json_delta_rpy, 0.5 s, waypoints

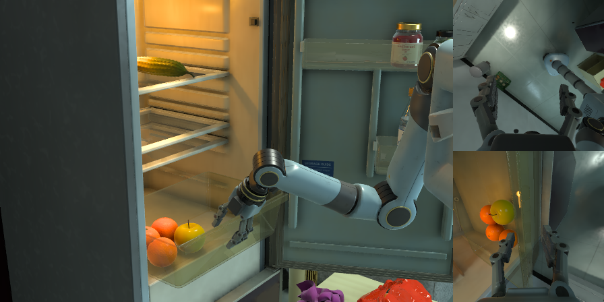R 468 -390 96, 38 -39 -84, -59 60 -54, 53. L 354 586 618, 0 0 -100, 0 -100 0, 104. Camera 595 880 700, -10 -95 -30, -99 10 0

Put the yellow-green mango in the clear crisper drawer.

{"right": {"position": {"x": -2.1, "y": 0.8, "z": 37.5}, "rotation": {"roll": 0.0, "pitch": 0.1, "yaw": -0.1}, "grip": 0.54}, "left": {"position": {"x": 0.0, "y": -1.1, "z": 0.2}}}
